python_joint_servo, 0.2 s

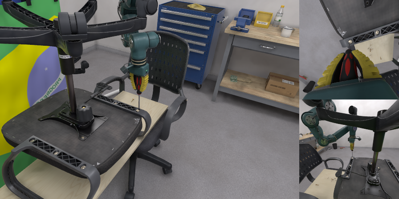R joints 42 -60 65 109 5 -114 -126, 116 -160 894, 4 6 -100, -100 7 -4, 14. Torso joints 319. Base. Camera 529 -955 1425, -34 76 -55, 89 45 7
arm.servo_j([0.725, -1.053, 1.132, 1.904, 0.080, -1.989, -2.194])
arm.gripper.move(0.014)
torso.move(0.319)
base.move(0.000, 0.000, 0.000)

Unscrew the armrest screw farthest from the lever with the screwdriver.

arm.servo_j([0.718, -1.083, 1.120, 1.942, 0.073, -1.949, -1.694])
arm.gripper.move(0.004)
